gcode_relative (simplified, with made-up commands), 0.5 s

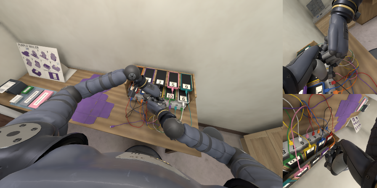R 421 -6 229, 95 -12 -27, -1 91 -42, 2, tips 21 36 99, 18 62 107, 6 44 74, -10 40 66, -21 39 60. L 408 22 204, -7 -6 -100, -8 100 -5, 14, tips 17 -27 107, 17 -69 109, 6 -44 74, -10 -40 66, -21 -39 59. Base. Head 14 55. Camera 120 17 691, 56 14 -82, 24 -97 0

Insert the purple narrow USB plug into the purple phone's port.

T1 G91 G1 X0.0 Y0.0 Z0.0 A0.0 B0.0 C0.0 S13.9
T1 M100 (thumb) -5.7 -5.9 4.8
T1 M100 (index) -1.2 1.0 0.5
T2 G91 G1 X-6.6 Y-3.1 Z0.8 A-0.2 B-0.5 C-2.1 S11.1
T2 M100 (index) 1.1 2.3 -1.6
